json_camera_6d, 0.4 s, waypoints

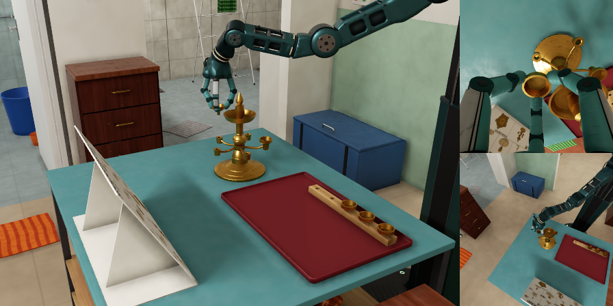R -38 -154 1517, 1 94 35, 81 20 -55, 34, tips 0 -25 152, 22 13 152, -22 13 152. Base. Camera 677, -1 -92 -40
{"arm": {"position": [-0.038, -0.154, 1.517], "rotation": [0.585, -0.290, 0.757, 0.811, 0.199, -0.551], "gripper": 0.034, "thumb": [0.000, -0.025, 0.152], "index": [0.022, 0.013, 0.152], "middle": [-0.022, 0.013, 0.152]}, "base": [0.000, 0.000, 0.000]}

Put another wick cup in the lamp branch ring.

{"arm": {"position": [-0.037, -0.116, 1.534], "rotation": [0.586, -0.290, 0.757, 0.811, 0.199, -0.551], "gripper": 0.019, "thumb": [0.000, 0.000, 0.140], "index": [-0.008, -0.007, 0.132], "middle": [0.006, -0.004, 0.134]}, "base": [0.000, 0.000, 0.000]}
